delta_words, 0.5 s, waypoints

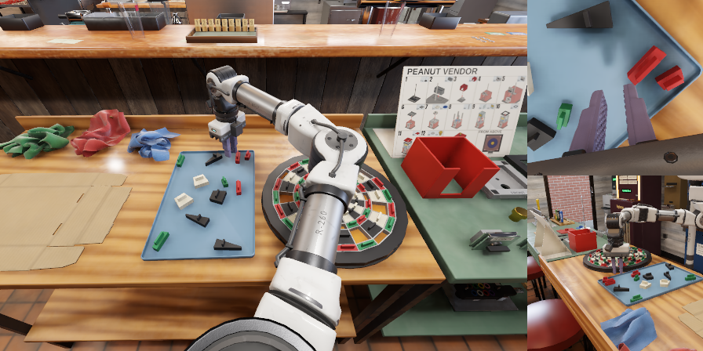R -106 457 588, 0 100 -1, 58 1 81, 18. Base. Camera 526, 0 69 72, 100 0 0

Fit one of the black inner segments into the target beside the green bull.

R left 64 down 11 away 33 tipaway 1 cw 4
